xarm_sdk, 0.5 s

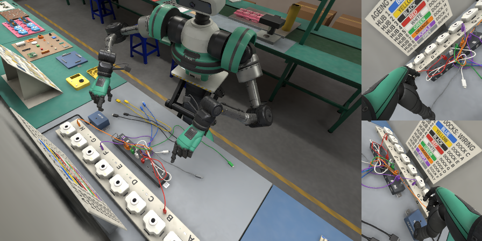R 482 -219 139, 8 -1 -100, 93 37 7, 39, tips 14 10 114, 15 83 115, 6 44 75, -10 40 66, -21 39 60. L 482 220 142, 0 1 -100, -98 21 0, 71, tips 15 12 123, 15 -105 124, 6 -43 74, -10 -40 66, -21 -39 60. Base. Camera 860 415 796, -58 -34 -74, -56 83 6
right.set_servo_cartesian([482.2, -219.0, 138.7, 176.2, 2.2, 111.7])
right.set_gripper_position(342)
right.move_thumb(14.5, 10.1, 114.0)
right.move_index(14.9, 83.4, 114.9)
right.move_middle(5.9, 43.9, 74.8)
right.move_ring(-10.0, 40.3, 65.7)
right.move_little(-21.4, 38.9, 59.5)
left.set_servo_cartesian([482.4, 220.4, 142.0, 179.7, 0.5, -102.1])
left.set_gripper_position(628)
left.move_thumb(14.6, 11.7, 123.1)
left.move_index(14.9, -105.2, 123.8)
left.move_middle(6.3, -43.2, 74.3)
left.move_ring(-9.6, -40.5, 66.5)
left.move_little(-21.5, -38.6, 59.8)
base.move(0.0, 0.0, 0.0)

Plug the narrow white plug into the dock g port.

right.set_servo_cartesian([481.2, -219.6, 138.4, 180.6, 0.2, 101.3])
right.set_gripper_position(344)
right.move_thumb(14.1, 10.1, 114.0)
right.move_index(14.9, 83.3, 114.9)
right.move_middle(6.2, 43.5, 75.3)
right.move_ring(-10.1, 40.3, 65.8)
right.move_little(-20.9, 39.1, 59.3)
left.set_servo_cartesian([482.1, 221.1, 142.6, 179.7, 0.5, -102.1])
left.set_gripper_position(625)
left.move_index(14.9, -105.4, 123.9)
left.move_middle(6.3, -43.2, 74.2)
left.move_ring(-9.6, -40.5, 66.4)
left.move_little(-22.0, -38.4, 60.4)
base.move(0.2, 0.0, 0.0)
